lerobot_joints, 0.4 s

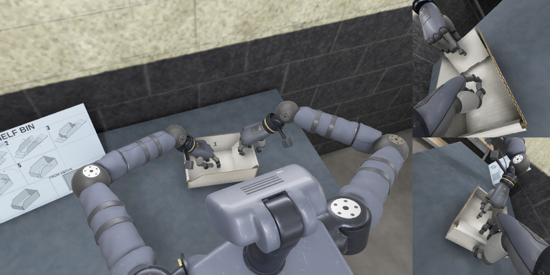R joints 67 63 -75 107 101 -58 -39, 478 -206 74, 0 0 -100, 26 97 0, 17, tips 16 25 123, 16 71 125, 6 44 71, -9 40 63, -21 40 57. L joints 88 17 -108 82 109 -45 -36, 513 -33 18, 0 12 -99, 2 99 12, 0, tips 33 -78 94, 29 -111 121, 5 -40 64, -10 -38 59, -22 -38 54. Torso joints 642. Camera -96 170 1069, 56 -20 -80, -34 -94 0
{"right_j1.pos": 67.2, "right_j2.pos": 62.5, "right_j3.pos": -74.7, "right_j4.pos": 107.0, "right_j5.pos": 100.8, "right_j6.pos": -57.5, "right_j7.pos": -38.6, "right_grip.pos": 18, "right_thumb_x.pos": 15.7, "right_thumb_y.pos": 25.2, "right_thumb_z.pos": 123.1, "right_index_x.pos": 15.7, "right_index_y.pos": 70.9, "right_index_z.pos": 125.1, "right_middle_x.pos": 6.3, "right_middle_y.pos": 43.6, "right_middle_z.pos": 71.1, "right_ring_x.pos": -9.4, "right_ring_y.pos": 40.5, "right_ring_z.pos": 63.4, "right_little_x.pos": -21.2, "right_little_y.pos": 39.9, "right_little_z.pos": 56.8, "left_j1.pos": 87.5, "left_j2.pos": 17.4, "left_j3.pos": -107.8, "left_j4.pos": 82.1, "left_j5.pos": 108.6, "left_j6.pos": -45.1, "left_j7.pos": -36.3, "left_grip.pos": 0, "left_thumb_x.pos": 32.9, "left_thumb_y.pos": -77.9, "left_thumb_z.pos": 94.4, "left_index_x.pos": 29.0, "left_index_y.pos": -110.6, "left_index_z.pos": 120.8, "left_middle_x.pos": 5.3, "left_middle_y.pos": -40.3, "left_middle_z.pos": 64.3, "left_ring_x.pos": -9.7, "left_ring_y.pos": -37.8, "left_ring_z.pos": 58.7, "left_little_x.pos": -22.2, "left_little_y.pos": -37.8, "left_little_z.pos": 54.4, "t1.pos": 641.9}

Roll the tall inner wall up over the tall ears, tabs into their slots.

{"right_j1.pos": 66.8, "right_j2.pos": 63.3, "right_j3.pos": -74.3, "right_j4.pos": 106.6, "right_j5.pos": 101.8, "right_j6.pos": -57.4, "right_j7.pos": -40.1, "right_grip.pos": 1, "right_thumb_x.pos": 15.8, "right_thumb_y.pos": 27.7, "right_thumb_z.pos": 123.2, "right_index_x.pos": 15.7, "right_index_y.pos": 62.9, "right_index_z.pos": 124.1, "right_middle_x.pos": 6.2, "right_middle_y.pos": 43.6, "right_middle_z.pos": 71.7, "right_ring_x.pos": -10.0, "right_ring_y.pos": 40.5, "right_ring_z.pos": 62.8, "right_little_x.pos": -21.0, "right_little_y.pos": 40.0, "right_little_z.pos": 56.7, "left_j1.pos": 87.8, "left_j2.pos": 15.8, "left_j3.pos": -109.8, "left_j4.pos": 80.9, "left_j5.pos": 107.1, "left_j6.pos": -46.1, "left_j7.pos": -34.8, "left_grip.pos": 0, "left_thumb_x.pos": 32.8, "left_thumb_y.pos": -77.9, "left_thumb_z.pos": 94.4, "left_index_x.pos": 26.1, "left_index_y.pos": -95.0, "left_index_z.pos": 125.0, "left_middle_x.pos": 5.2, "left_middle_y.pos": -40.3, "left_middle_z.pos": 64.2, "left_ring_x.pos": -9.7, "left_ring_y.pos": -37.9, "left_ring_z.pos": 58.6, "left_little_x.pos": -22.0, "left_little_y.pos": -37.8, "left_little_z.pos": 54.3, "t1.pos": 641.3}
